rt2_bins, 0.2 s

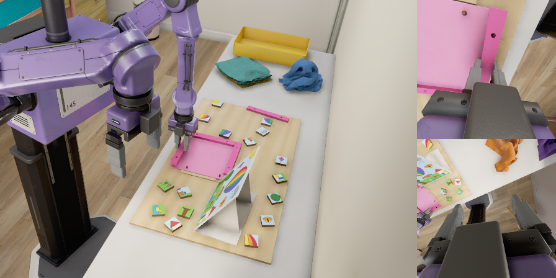R 530 -246 1255, 0 0 -100, 0 -100 0, 94. L 311 250 843, -1 0 -100, -97 -25 1, 22. Base. Camera 936 -708 1781, -38 69 -62, 85 52 7

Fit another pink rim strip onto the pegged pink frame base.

0 128 128 128 128 128 128 0 127 129 127 128 128 128 224 128 128 128
